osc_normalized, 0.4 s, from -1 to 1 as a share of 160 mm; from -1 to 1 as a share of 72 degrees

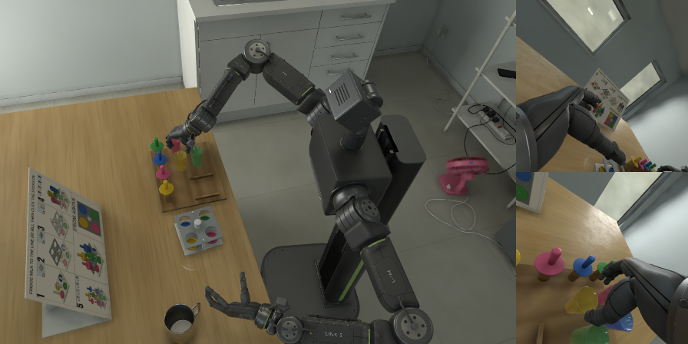R 573 -251 124, 0 0 -100, 87 -50 0, 55, tips 12 6 104, 20 73 105, 5 73 105, -8 34 55, -18 33 50. L 450 334 230, 35 -94 0, -94 -35 0, 81, tips 13 10 103, 18 -89 104, 3 -90 105, -11 -90 102, -24 -88 86. Base. Camera 504 797 1260, -14 -62 -77, -99 13 8

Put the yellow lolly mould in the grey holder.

[0.000, 0.000, -0.174, -0.008, 0.001, 0.001, -0.16, -0.001, 0.033, 0.000, 0.000, -0.032, 0.000, 0.000, -0.026, 0.000, 0.000, 0.000, 0.000, 0.000, 0.000, 0.000, 0.000, 0.000, 0.000, 0.000, 0.000, 0.000, -1.00, 0.000, 0.000, 0.000, 0.000, 0.000, 0.000, 0.000, 0.000, 0.000, 0.000, 0.000, 0.000, 0.000, 0.000, 0.000, 0.000, 0.000, 0.000]
